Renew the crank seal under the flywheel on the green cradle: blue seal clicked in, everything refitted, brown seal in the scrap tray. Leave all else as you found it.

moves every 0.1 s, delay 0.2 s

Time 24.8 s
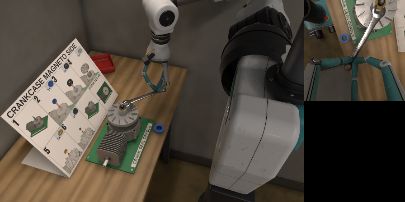C546 R503663423497600499455500589001t500488697i504502699m497503698e583582464

R495499494
R494499493
R500498499
hold
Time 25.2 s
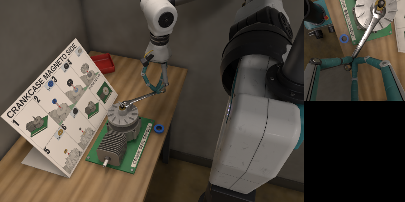C546 R503664423498600500455499589001t500488697i502502698m496503698e580579465

Ri460476472
hold
hold
hold
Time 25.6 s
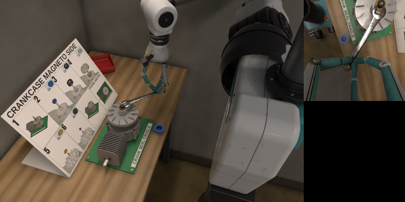C546 R503663423497600499455499589001t500488697i502502698m496502698e582581464

R499499498
R498499498
R497499497
R496499496
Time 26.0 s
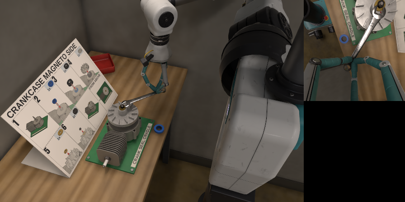C546 R503663423497600499455499589001t500488697i502502698m496502698e582581464

R495498495
R494498494
R499498498
hold
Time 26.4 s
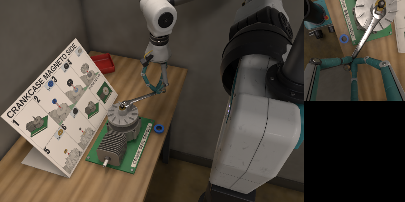C546 R503664423498600500455499589001t500488697i502502698m496502698e580579465

hold
hold
hold
hold
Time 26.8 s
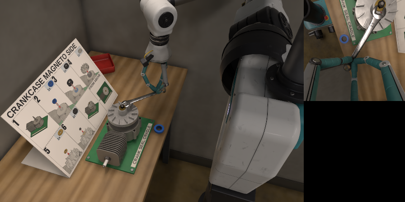C546 R503663423498600499455499589001t500488697i502502698m496502698e581580464

R499499499
R500499499502500503500
R501499498503500504500
R500499497
R498499497
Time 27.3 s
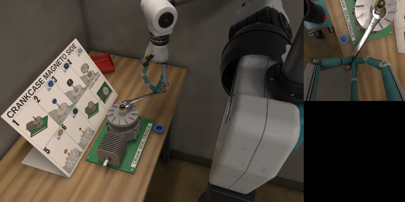C546 R503664423495600501455497589001t500488697i502502698m496502698e583583464

R497499496
R496499496
R495498495
R494498494
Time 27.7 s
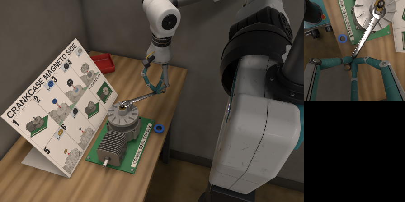C546 R503664423495600502455496589001t500488697i502502698m496502698e582582464

R499498498
hold
hold
hold
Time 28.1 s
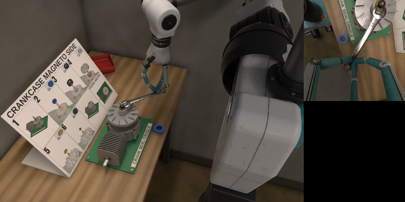C546 R503664423495600502455496589001t500488697i502502698m496502698e582582464

R499499498
hold
R499498499499501500500
R499497500497501498500
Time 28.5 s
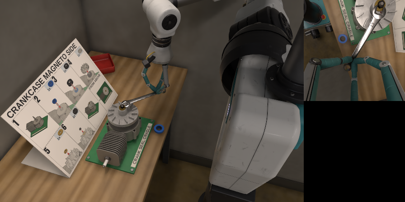C546 R503664423494600502455496589001t500488697i502502698m496502698e583583464

hold
R498498499498500498500
R498499497
R497499496
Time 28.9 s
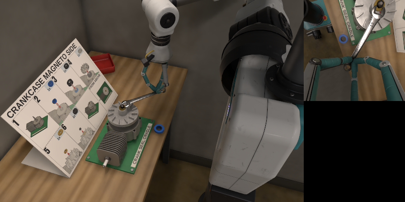C546 R502663423496600500455499590001t500488697i502502698m496502698e582582464

R496499495
R495499495
R500499498500500500500
R499498499
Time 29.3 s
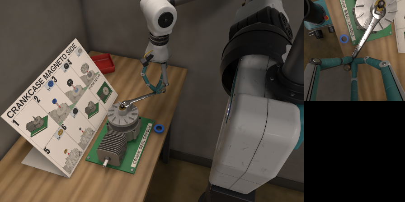C546 R502664423498600499455500589001t500488697i502502698m496502698e580580465

hold
R499498498500501501500
hold
hold
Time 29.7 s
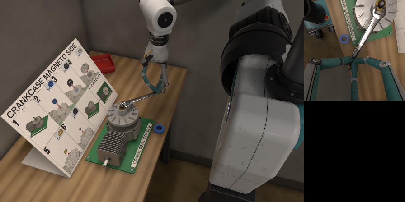C546 R502663423498600499455500589001t500488697i502502698m496502698e581580465

R499499498
R500500498503500503500
R502501497506500506500
R502500496506500507500
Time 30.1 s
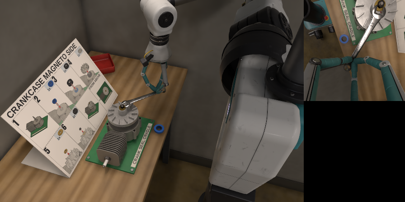C546 R502664423497600500455499589001t500488697i502502698m496502698e582581464

R500499496
R498499496
R496499496
R495499495
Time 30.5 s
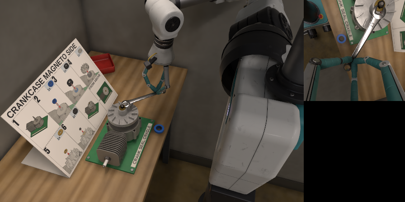C546 R503664423491599505455491589001t500488697i502502698m496502698e584584463

R495498494
R499498498
hold
hold
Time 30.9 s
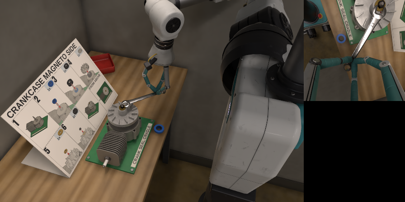C546 R503664423492600505455491589001t500488697i502502698m496502698e583583464

hold
R499499498
hold
R498498499499501499500
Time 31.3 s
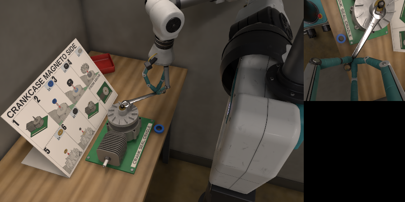C546 R503664423491599505455491589001t500488697i502502698m496502698e584584463

R498497500495501496500
R497496501493501494500
R497497500
R497498498
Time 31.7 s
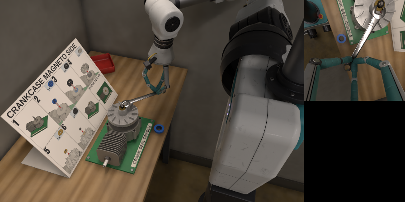C546 R503664423495600501456497590001t500488697i502502698m496502698e583583464

R497498496
R496498495
R495498495
R499499498500500500500
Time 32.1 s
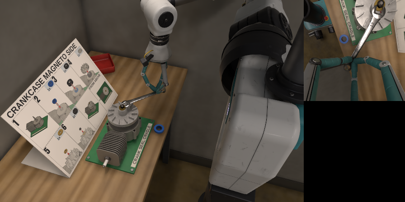C546 R503664423498600499456500590001t500488697i502502698m496502698e581581464

hold
hold
hold
hold
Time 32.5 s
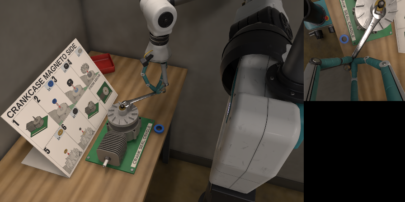C546 R503664423498600499455500589001t500488697i502502698m496502698e581580465

hold
hold
R500499498502500503500
R502500498506500506500
R502500497507500507500
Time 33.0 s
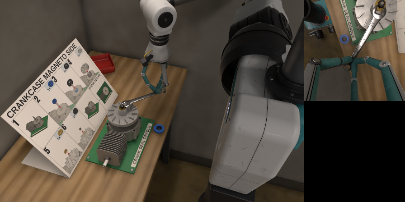C546 R503664423498600499455500589001t500488697i502502698m496502698e582581464

R500500496
R498499496
R496499496
R495498495
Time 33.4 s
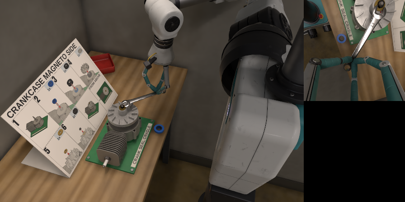C546 R503664423492600506455491589001t500488697i502502698m496502698e584584464

R495498495
R499499498
hold
hold
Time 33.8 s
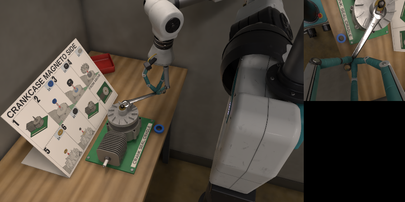C546 R503664423492600506455491589001t500488697i502502698m496502698e583582464

R499498498
hold
hold
R499498499498501499500
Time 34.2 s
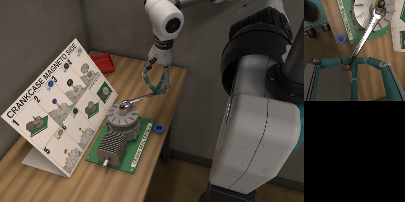C546 R503664423492599506455491589001t500488697i502502698m496502698e584584464

R498497501493501494500
R497496502490500491500
R496496501492500493500
R496497498
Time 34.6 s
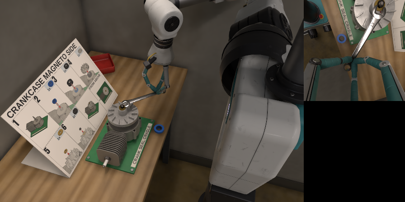C546 R503664423495600501456497590001t500488697i502502698m496502698e582582464

R497498496
R496498495
R495498495
R499499498500500500500
